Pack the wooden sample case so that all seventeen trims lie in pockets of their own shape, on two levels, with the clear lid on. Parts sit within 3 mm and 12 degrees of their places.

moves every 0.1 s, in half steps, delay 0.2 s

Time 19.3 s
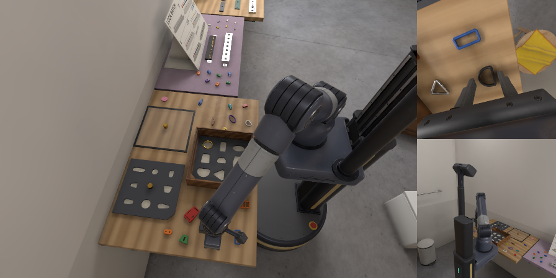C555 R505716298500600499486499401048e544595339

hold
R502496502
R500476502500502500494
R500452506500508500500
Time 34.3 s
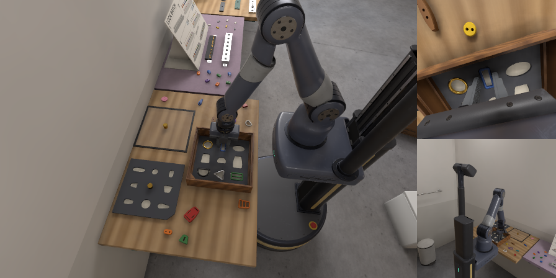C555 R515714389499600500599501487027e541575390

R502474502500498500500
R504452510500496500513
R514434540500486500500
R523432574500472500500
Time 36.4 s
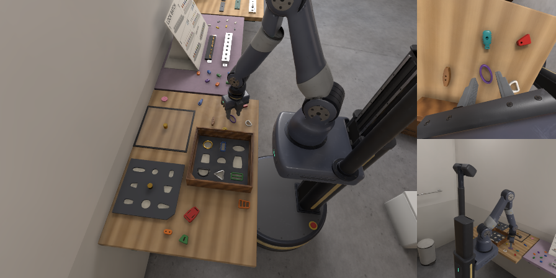C555 R528712429499600500592501539040e551573416

R500514500
R500528502500498500500
R500528502
R502518500500500500483
R502508500
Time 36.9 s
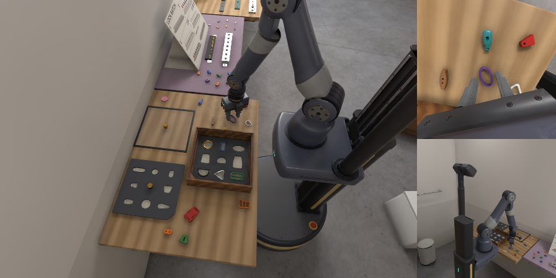C555 R528717429499600500592501540040e547576419

hold
R500500500
R500496498
R502478498500498500494
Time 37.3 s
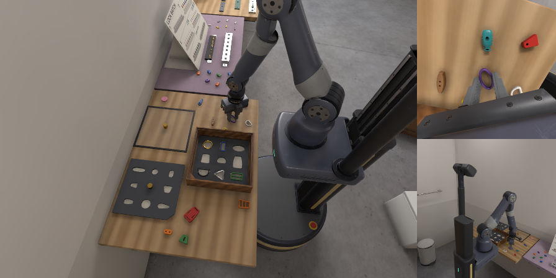C555 R528718429499600500592500540027e546577419

R502454494500494500500
R504430472500480500500
R507420446500462500500
R509440424500448500500
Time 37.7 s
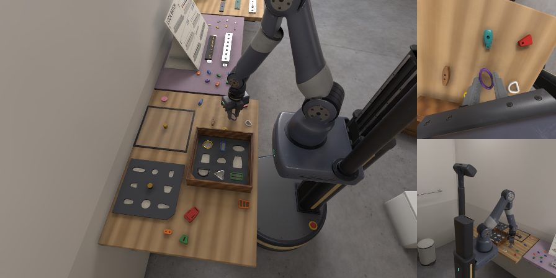C555 R528709426499600500589500546027e554570413

R509472414500440500500
R509494410498436500500
R511500408498434500500
R511500408498434500500
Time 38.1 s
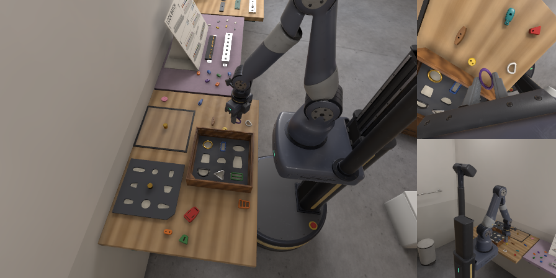C555 R530700409499600501562500579027e562564400

R509504414498438500500
R509526430498450500500
R506548450498464500500
R502560474498480500500
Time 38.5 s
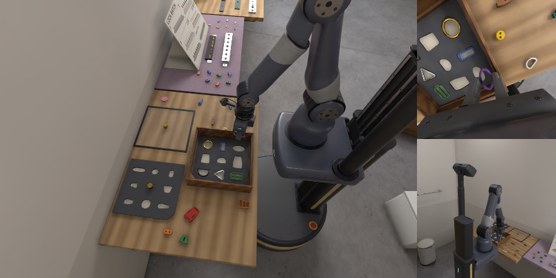C555 R532703390499600500521500598027e560564391

R502560490
R502540500500500500500
R502520500
hold
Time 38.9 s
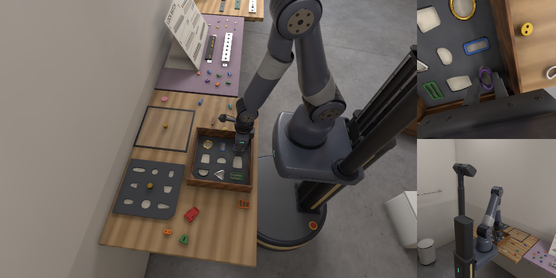C555 R532714387499600500513500599027e546572388

hold
hold
R500500502
R500500502500500500510
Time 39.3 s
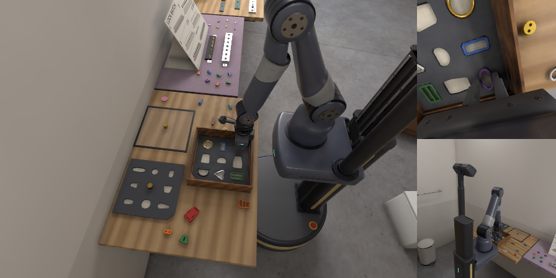C555 R532715387499600500513500599027e545573388

R500500500500500500506
R500498500
R500496500
R502490502
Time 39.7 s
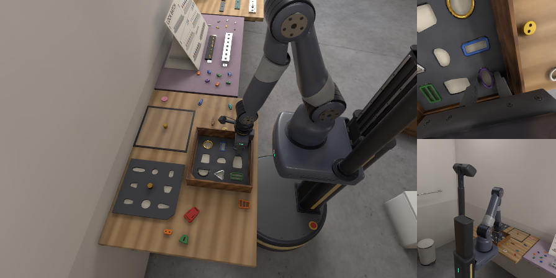C555 R532715387499600500513500599033e545572388

R502474502
R502454504500498500500
R508436520500490500500
R518430540500482500513
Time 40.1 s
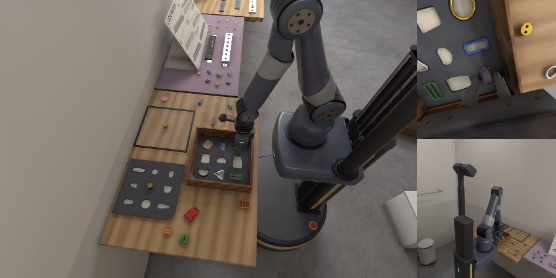C555 R532709387499600500512500599033e552568388

R527452562500470500500
R533482578500462500500
R535500586500458500500
R533506588502456500500
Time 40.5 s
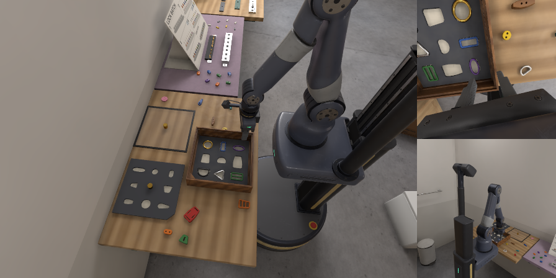C555 R537699399499600499491500600046e568561396

R535528586502458498500
R535552582502460498500
R525560560502470500500
R516554538502482500500
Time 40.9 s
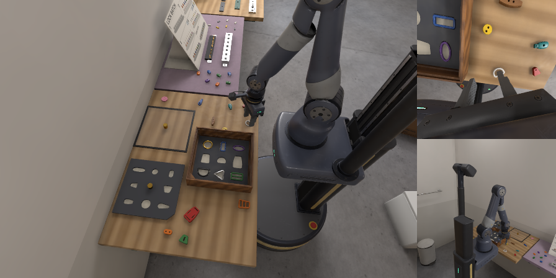C555 R544705418499600500461500592046e564564408

R506532518502492500500
hold
R502500500
hold
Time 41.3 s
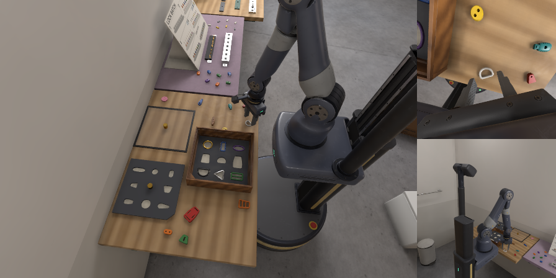C555 R546712423499600500454499589046e557570416

R502502500
R500516500
R500528500
R500528500
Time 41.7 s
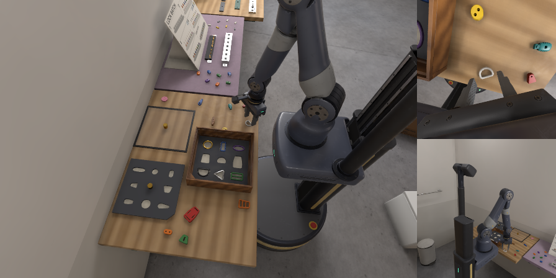C555 R547713423499600501454499589046e555571417

R502518500500498500483
R500508500
R500502500500500500500
hold
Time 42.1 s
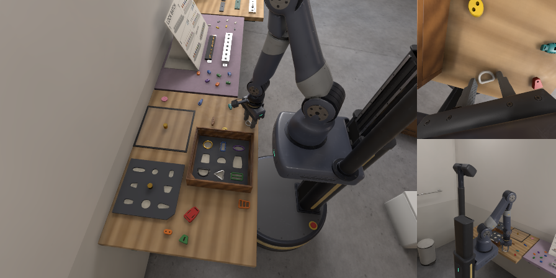C555 R546718423499600500453499588035e550575420

R500496500
R500478500500502500493
R498454496500506500504
R488430478500526500500
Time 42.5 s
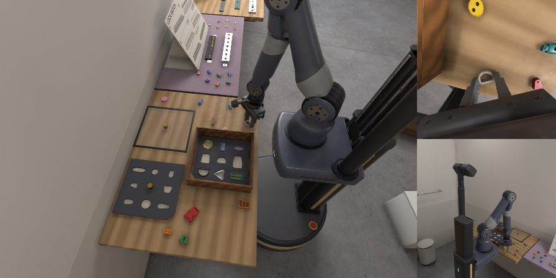C555 R546716423499600501454499589033e552573419

R476418460500548500500
R467442446500564500500
R461476440498574500500
R457494438498578500500
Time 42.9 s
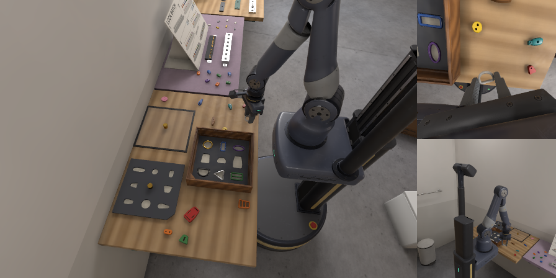C555 R542701415499600501484499599033e567563404

R457498436498580502500
R459500434498580502500
R457502434498582500500
R459502436498582500500
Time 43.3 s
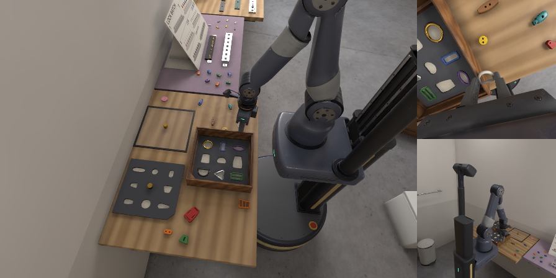C555 R532700401499600501542500591033e564563396

R459502436498580500500
R457500434498580502500
R457500436498580500500
R457500436500582500500
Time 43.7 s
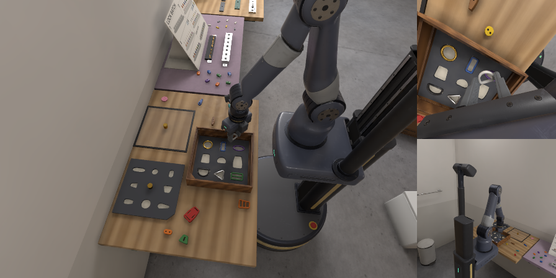C555 R523700387499600500586501551033e559565389

R463504440500576500500
R468524450498562502500
R478548466498544502500
R488560482500526500500
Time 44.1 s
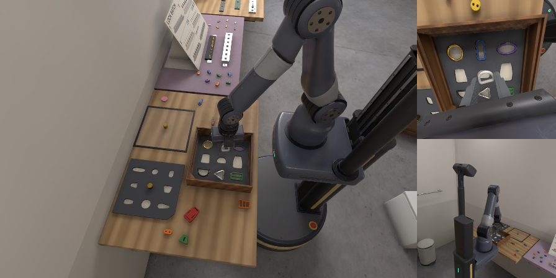C555 R515702373499600500600501499033e553568382

R496558494
R500540502
R502518502
hold
